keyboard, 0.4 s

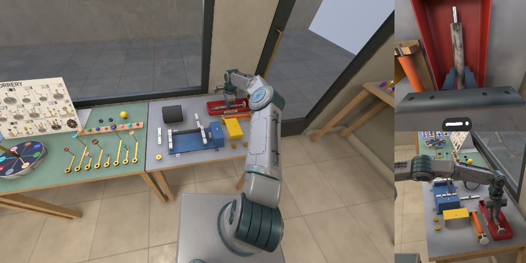R 203 671 748, 4 100 1, -17 0 99, 19. Base. Camera 694, 0 78 62, 100 0 0

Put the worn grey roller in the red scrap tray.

> r5 s1 z15
